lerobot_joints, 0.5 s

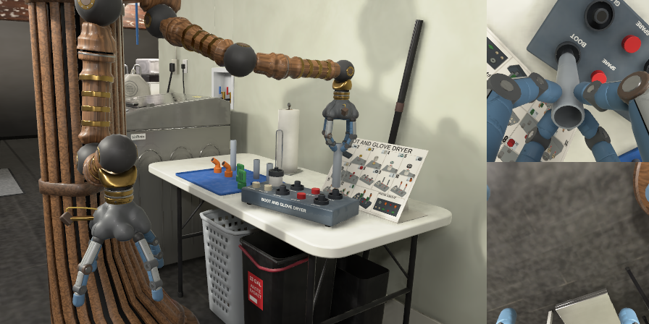R joints 5 -5 50 112 5 -109 -119, 301 -601 91, 0 0 -100, 42 91 0, 195, tips 0 -110 179, 109 0 179, 0 109 179, -109 0 179. L joints -39 71 88 79 -71 -88 11, 781 243 271, 0 0 -100, -63 -78 0, 25, tips 0 22 176, 22 0 176, 0 -23 176, -23 0 176. Torso joints 493. Base. Camera 720 -1440 547, -17 96 -20, 98 18 2
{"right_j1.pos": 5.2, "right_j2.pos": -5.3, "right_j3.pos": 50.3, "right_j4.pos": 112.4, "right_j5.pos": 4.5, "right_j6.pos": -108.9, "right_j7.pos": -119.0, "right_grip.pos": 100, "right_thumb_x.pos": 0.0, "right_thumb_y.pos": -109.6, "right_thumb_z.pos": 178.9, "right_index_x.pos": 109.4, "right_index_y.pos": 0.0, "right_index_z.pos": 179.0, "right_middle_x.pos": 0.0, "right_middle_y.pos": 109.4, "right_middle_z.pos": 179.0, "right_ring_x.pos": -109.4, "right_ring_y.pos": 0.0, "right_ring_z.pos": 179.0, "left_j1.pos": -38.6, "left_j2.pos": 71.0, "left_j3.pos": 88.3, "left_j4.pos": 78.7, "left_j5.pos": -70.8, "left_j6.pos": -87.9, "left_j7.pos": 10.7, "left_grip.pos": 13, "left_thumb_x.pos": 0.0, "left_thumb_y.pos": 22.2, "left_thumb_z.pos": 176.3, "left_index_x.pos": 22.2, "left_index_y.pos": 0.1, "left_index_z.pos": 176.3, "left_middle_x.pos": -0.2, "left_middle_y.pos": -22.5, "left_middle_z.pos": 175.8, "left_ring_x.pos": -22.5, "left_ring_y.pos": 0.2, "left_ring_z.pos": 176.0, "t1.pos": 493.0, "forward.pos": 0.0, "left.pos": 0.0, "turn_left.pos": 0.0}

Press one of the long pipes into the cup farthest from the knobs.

{"right_j1.pos": 5.2, "right_j2.pos": -5.3, "right_j3.pos": 50.3, "right_j4.pos": 112.4, "right_j5.pos": 4.5, "right_j6.pos": -108.8, "right_j7.pos": -119.0, "right_grip.pos": 100, "right_thumb_x.pos": 0.0, "right_thumb_y.pos": -109.6, "right_thumb_z.pos": 178.9, "right_index_x.pos": 109.4, "right_index_y.pos": 0.0, "right_index_z.pos": 179.0, "right_middle_x.pos": 0.0, "right_middle_y.pos": 109.4, "right_middle_z.pos": 179.0, "right_ring_x.pos": -109.4, "right_ring_y.pos": 0.0, "right_ring_z.pos": 179.0, "left_j1.pos": -37.8, "left_j2.pos": 70.0, "left_j3.pos": 90.0, "left_j4.pos": 76.7, "left_j5.pos": -70.1, "left_j6.pos": -86.0, "left_j7.pos": 11.2, "left_grip.pos": 5, "left_thumb_x.pos": 0.0, "left_thumb_y.pos": 1.0, "left_thumb_z.pos": 162.7, "left_index_x.pos": -10.1, "left_index_y.pos": 0.0, "left_index_z.pos": 154.4, "left_middle_x.pos": -0.3, "left_middle_y.pos": 8.1, "left_middle_z.pos": 155.0, "left_ring_x.pos": 9.4, "left_ring_y.pos": -0.7, "left_ring_z.pos": 154.2, "t1.pos": 493.1, "forward.pos": 0.1, "left.pos": 0.1, "turn_left.pos": 0.0}
